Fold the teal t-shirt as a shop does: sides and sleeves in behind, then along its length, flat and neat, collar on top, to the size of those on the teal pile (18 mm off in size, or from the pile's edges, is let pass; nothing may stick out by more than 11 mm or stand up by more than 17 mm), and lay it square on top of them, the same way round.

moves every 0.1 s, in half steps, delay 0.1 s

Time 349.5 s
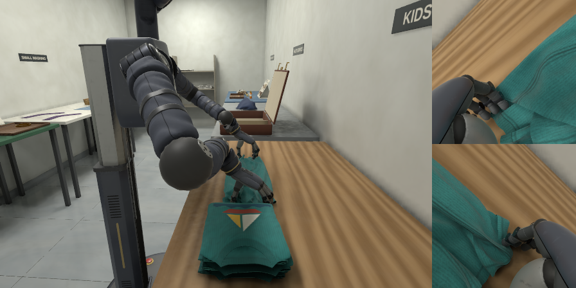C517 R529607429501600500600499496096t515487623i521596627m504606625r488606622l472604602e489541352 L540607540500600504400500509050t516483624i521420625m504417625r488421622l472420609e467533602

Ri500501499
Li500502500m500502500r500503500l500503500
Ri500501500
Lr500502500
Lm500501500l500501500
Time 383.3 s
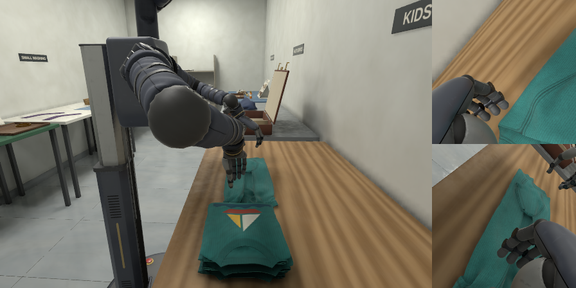C517 R514590438505600500509500600040t515520624i521575626m504574625r488575622l472577609e488518342 L542587529500600501409500541047t515482625i521420626m504420625r487422621l472419609e472525603

L504488434500526500500m499500500l500503500e548508478
R499502498 L504490430500526500500t501485497i500507498m500503499e552508473
R500504496503500501500 L506490429500526500500t500497500i500503500m500501500e551510469
R499506494504500500500 L505492427499528498500t500503500i500499500e551510464
R498508492504500500500 L503494428499528498500i500497501
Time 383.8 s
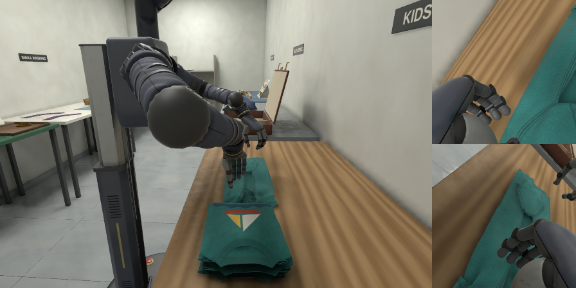C517 R514591438505600501509499600040t515520624i521575626m504574625r488575622l472577609e487517342 L543584509500600500423500564032t515474624i521428625m504426625r487426621l472423609e488528594

R498508492504500500500 L502496431500528500500
R498508492504500500500 L503498432500528500500
R498510492504500500500 L505498431500528500500
R499510491506500499500 L505500431501526502500
R498510489506500499500 L503502432501526502500
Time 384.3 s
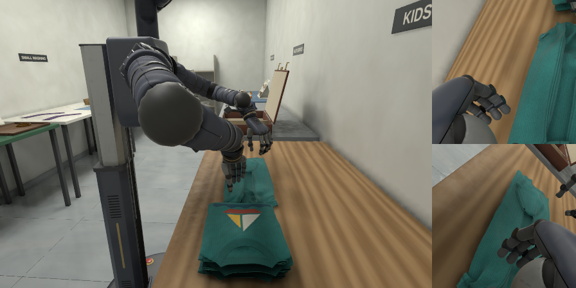C517 R513593436506600505509494599040t515520624i521575626m504574625r488575622l472577609e485516340 L544583490500600501442499582040t515480624i521426626m504426625r487426621l472423609e501530582

R497510490504500500500 L503502432500526500500
R497510490504500500500 L504504434500526500500
R498508492504500500500 L504504434502526499500
R498508492504500500500 L503506435502524499500
R499508494504500500500 L503506435500524500500e536496443
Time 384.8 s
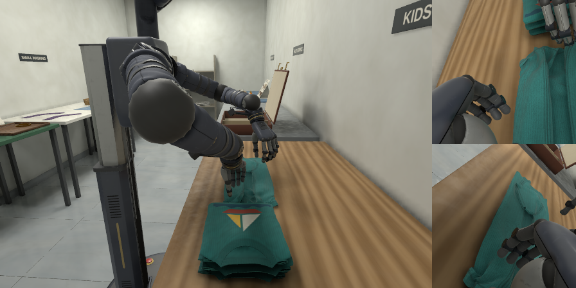C517 R513596434506599510509490599040t515520624i521575626m504574625r488575622l472577609e482515339 L545584472500600502464498593040t515480624i521426626m504426625r487426621l472423609e512532568

R499508494504500500500 L504506437501524502500
R498504497 L502506438500524500500
R499502498 L500506439500522500500
L500508442500522500500
R500500500 L501508443500520500500
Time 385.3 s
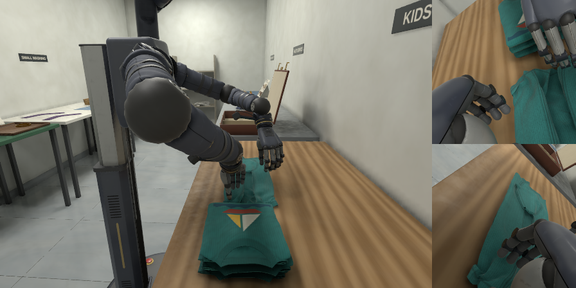C517 R512597433507599512509487599040t515520624i521575626m504574625r488575622l472577609e481515339 L546586457499600503483497598040t515480624i521426626m504426625r487426621l472423609e518531555

L500512446500516500500
L498516447500514500500
L498520450500512500500
L498522454500512500500
L497524457499512498500
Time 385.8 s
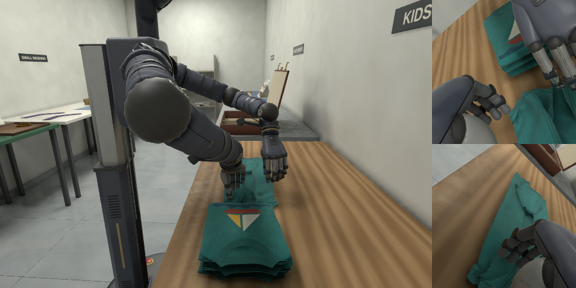C517 R512597433507599512509487599040t515520624i521575626m504574625r488575622l472577609e481515339 L546590441499600504499496600040t515480624i521426626m504426625r487426621l472423609e521534536

L497524460499510498500
L498524462500508500500
L498522466500508500500
L498518471500506500500
L499510482499504498500
